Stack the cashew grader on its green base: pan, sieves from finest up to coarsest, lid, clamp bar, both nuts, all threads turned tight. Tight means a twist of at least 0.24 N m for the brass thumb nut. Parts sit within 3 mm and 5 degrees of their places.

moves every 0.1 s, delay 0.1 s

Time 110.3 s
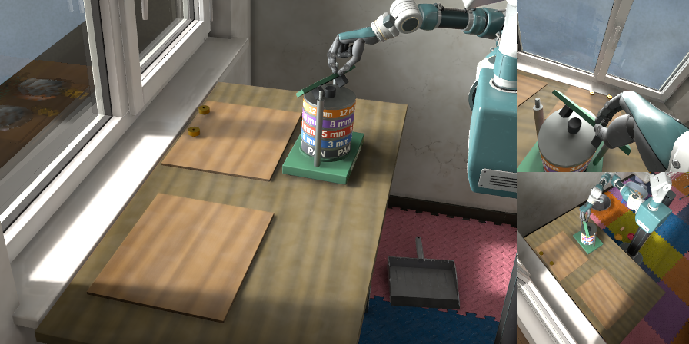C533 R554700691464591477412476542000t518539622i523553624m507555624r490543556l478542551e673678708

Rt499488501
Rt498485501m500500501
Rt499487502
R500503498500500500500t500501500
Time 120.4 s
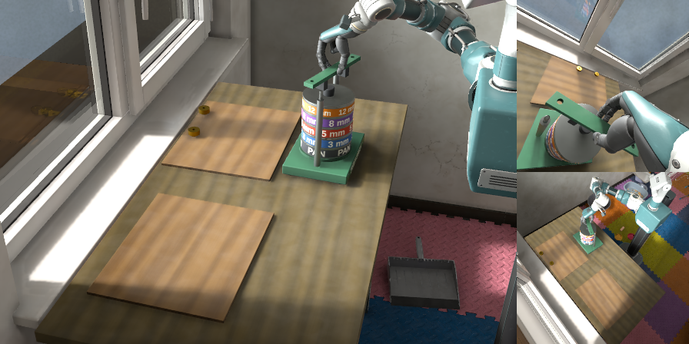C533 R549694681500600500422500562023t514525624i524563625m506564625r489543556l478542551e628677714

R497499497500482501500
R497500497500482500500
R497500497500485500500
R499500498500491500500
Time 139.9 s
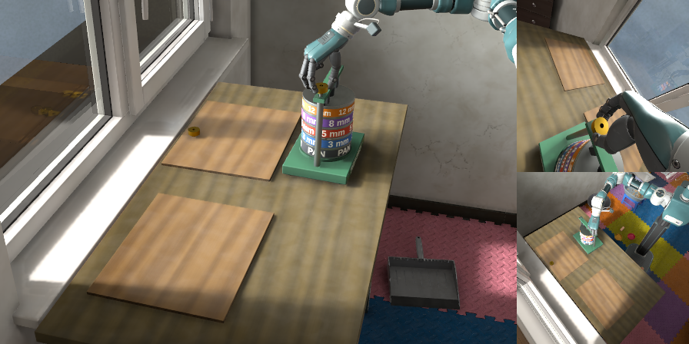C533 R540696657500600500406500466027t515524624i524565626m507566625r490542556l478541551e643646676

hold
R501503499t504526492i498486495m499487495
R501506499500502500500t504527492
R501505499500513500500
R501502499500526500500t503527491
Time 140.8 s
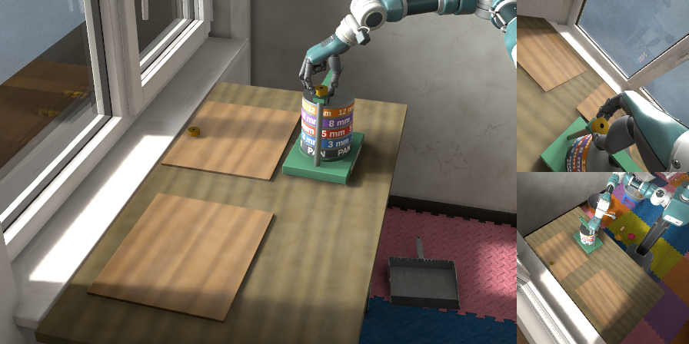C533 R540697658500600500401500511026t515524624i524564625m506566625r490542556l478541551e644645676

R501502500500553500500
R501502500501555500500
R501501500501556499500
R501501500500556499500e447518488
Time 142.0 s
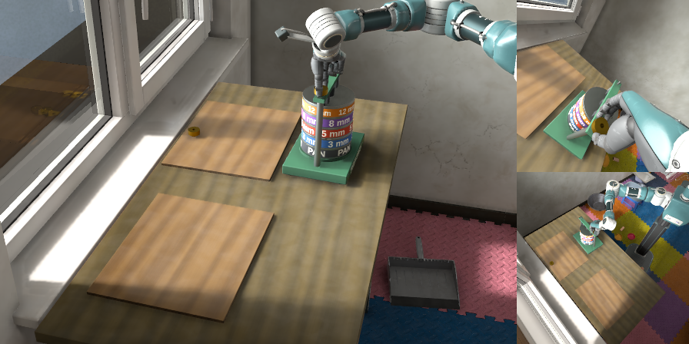C533 R540698659500600500523500597026t515524624i524564625m506566625r490542556l478541551e609652668

R502501499500537500500e477462485
R502501499500543500500e477470483
R502501499500549500500e475477481
R502501499500542500500e481486485
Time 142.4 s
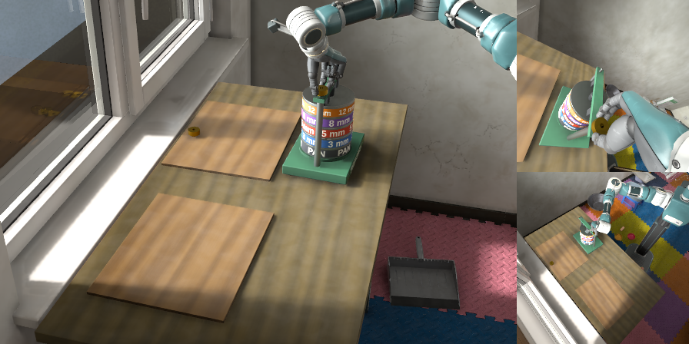C533 R540698659499600500567500574026t515524624i524564625m506566625r490542556l478541551e601639663

R501500499500527500500
R501500499499515500500
R501501498499510500500e496496496
R501502496500508500500e492479489
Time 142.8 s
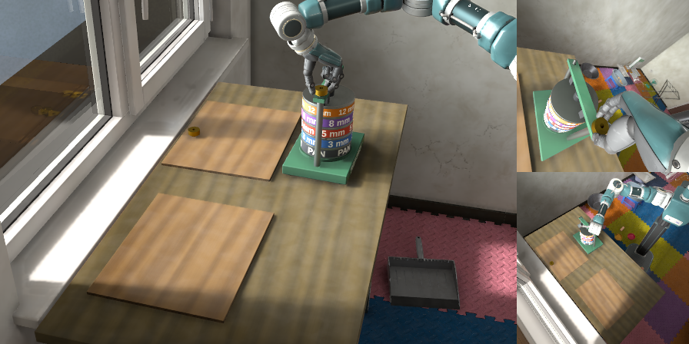C533 R540698659500600500592500538026t515524624i524564625m506566625r490542556l478541551e596636659

R501501498500509500500e490468483
R501500500500509500500e492475485
R501500501500506501500
hold
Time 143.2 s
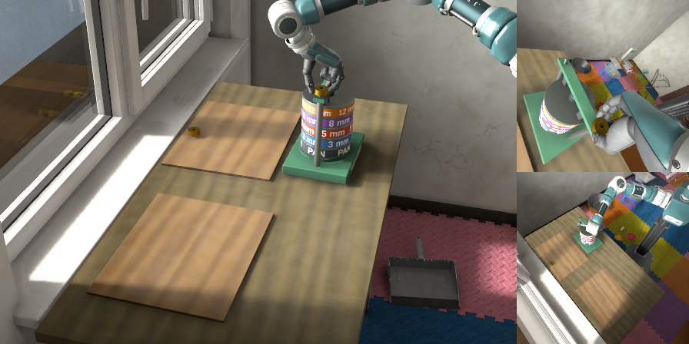C533 R540698659500600500597500526026t516524624i524565625m506566625r490542556l478541551e593626653

hold
R500500500500500500500
hold
hold
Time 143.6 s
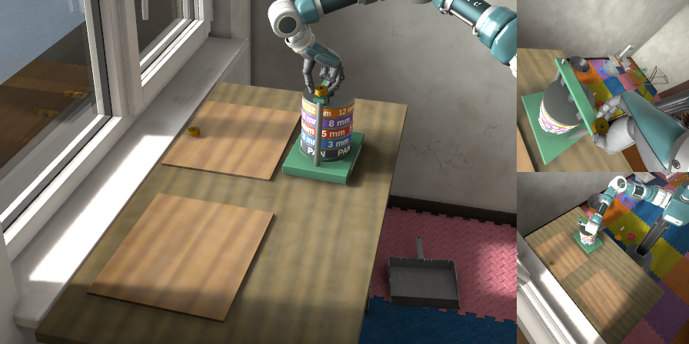C533 R540698659500600500597500524026t515524624i524565625m506567625r490542556l478541551e593626653

R500500498t502516496i499491498m499492497
R500500497500499500500t500503500i500499500m500498500
Rt500499500i500501500m500501500
R500500497500496500500t500499500i500501500m500501500
R501501498500482500500t500498500i500501500m500501500e506504506
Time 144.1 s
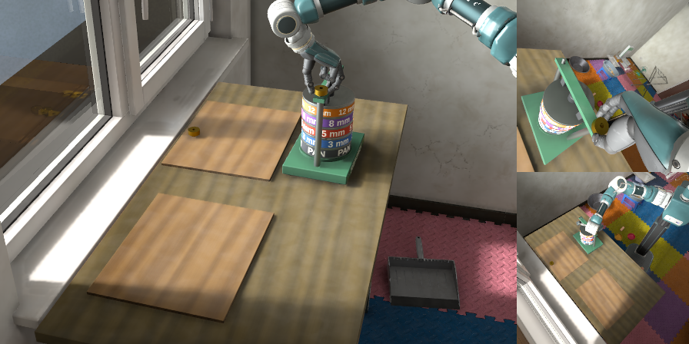C533 R540698659500600499597500524029t515523625i524566626m506568626r490542556l478541551e592626653

R501500498500465500500t500498500i500502500m500502500e514509514
R502500499500452501500t500495499i499507499m500506499r500499502l500499501e521512520
R501500499500446501500t500497500i499507499r500499504l500499503e526513522
R501500499500444500500i499505500m500503500
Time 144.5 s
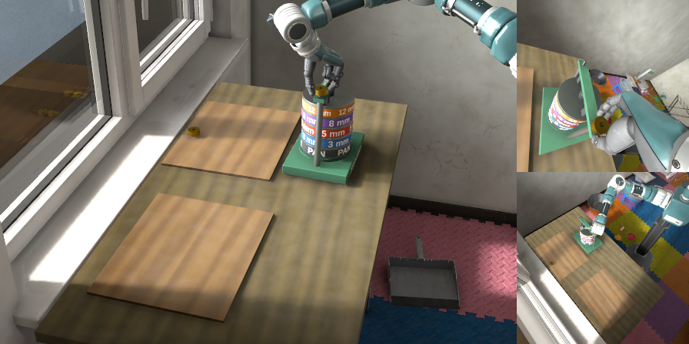C533 R540698658500600499578500563036t515520624i524570626m506571626r490542557l478541551e597629658

R501500499500444500500i500501500r500499506l501499506e535519524
R501500499500443500500t500501500l501500503e542528526
R502501500500443501500r500499505l500500503e548534525
R501500500501443501500r500500502l500500502
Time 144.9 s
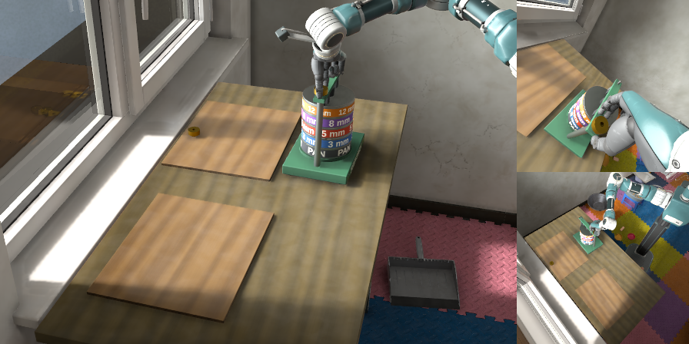C533 R540698658500600499508501600041t515519625i524575625m506575626r490540563l478540557e612637668

R501500500501444500500r500500502
R501500499500444500500
R502501499500444500500
R501501500500446501500l501499501
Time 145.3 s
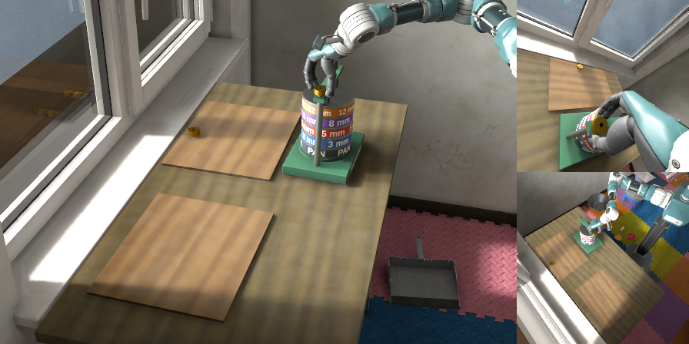C533 R540698658501600500434501575041t515519624i524575625m506574626r490540566l478540559e632649675

R501501500499448501500
R501501500499451500500
R501501500499454500500
R500500500499455500500
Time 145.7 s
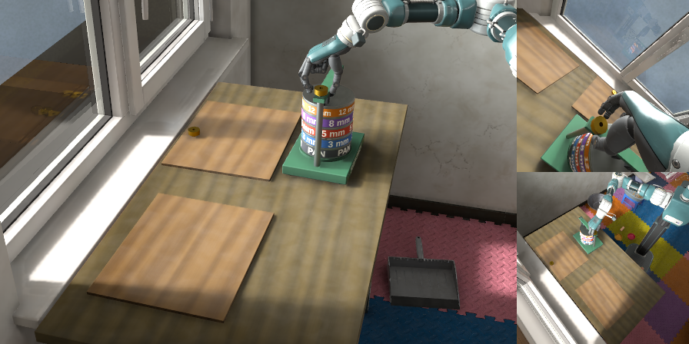C533 R540698658501600500400501509041t515519624i524575625m506574626r490540566l479539560e644656676

R500500500499454501500
R501500499500452501500
R501501499500450500500
R501500498500447500500
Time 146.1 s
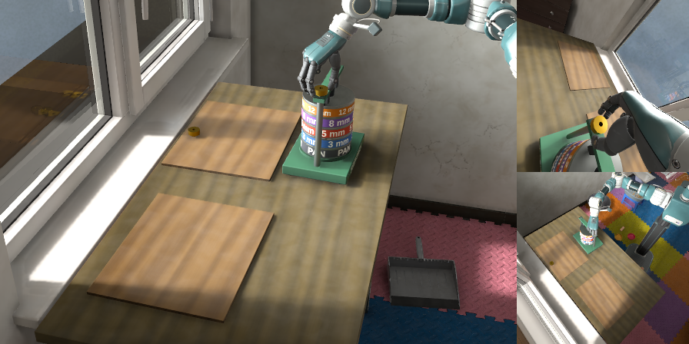C533 R540698658500600500415500447041t515519624i524575625m506574626r490540566l479539560e640654676

R501500498500445500500
R501500498500443500500e446476486
R500500498500443500500
R500499499500444500500
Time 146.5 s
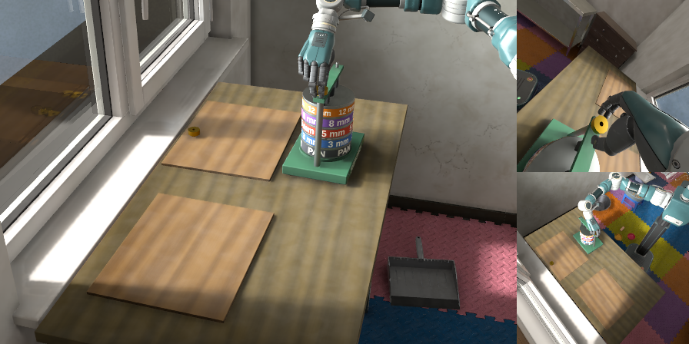C533 R540698658500600500477500403041t515519624i524575625m506574626r490540566l479539560e622645673

R502500498500459500500
R502500498500480500500
hold
R502501500
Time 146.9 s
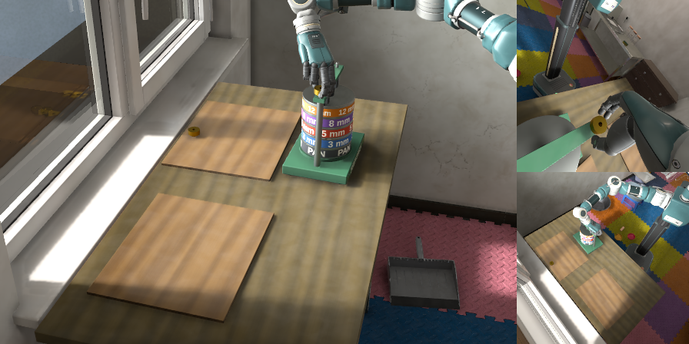C533 R540697658499600499533499406041t515519624i524575625m506574626r490540566l479539560e607641666

Rt500501500i500499500m500498500
Rt500505500i500495500m500494500
R502500498
R502500497500501500500t500505500i500496500m500494500
